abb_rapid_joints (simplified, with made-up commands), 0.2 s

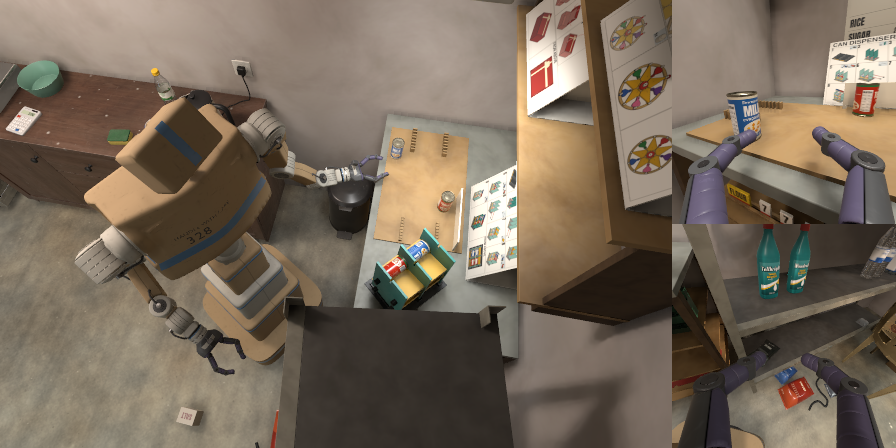R joints -34 -5 7 112 -14 -19 82, 329 -254 894, 85 12 -52, 17 -98 6, 40, tips 0 -29 146, 0 28 147. L joints -12 7 41 47 22 42 119, 178 688 874, 55 83 1, 83 -55 0, 65, tips 0 41 146, 0 -40 146. Torso joints 644. Base. Camera 702 -140 2306, -30 31 -90, 73 68 -1
T_ROB_R: MoveAbsJ [-34.2,-4.7,6.8,112.0,-14.3,-19.1,82.5], v10, fine, tool0;
T_ROB_R: g_MoveTo 39.6;
T_ROB_R: Set_thumb [0.0,-28.7,145.8];
T_ROB_R: Set_index [0.0,27.6,146.6];
T_ROB_L: MoveAbsJ [-12.3,7.2,41.4,47.2,21.9,41.8,119.1], v10, fine, tool0;
T_ROB_L: g_MoveTo 64.7;
T_ROB_L: Set_thumb [0.0,41.3,146.5];
T_ROB_L: Set_index [0.0,-40.0,146.2];
Set_torso [643.8];
Set_base [0.0,0.0,0.0];

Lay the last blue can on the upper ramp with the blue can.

T_ROB_R: MoveAbsJ [-34.1,-4.7,6.7,111.9,-14.3,-19.1,82.5], v400, fine, tool0;
T_ROB_R: g_MoveTo 39.8;
T_ROB_R: Set_thumb [0.0,-28.1,145.9];
T_ROB_R: Set_index [0.0,28.1,146.1];
T_ROB_L: g_MoveTo 65.4;
T_ROB_L: Set_thumb [0.0,41.1,146.4];
T_ROB_L: Set_index [0.0,-41.0,146.2];
Set_base [24.9,18.2,4.2];
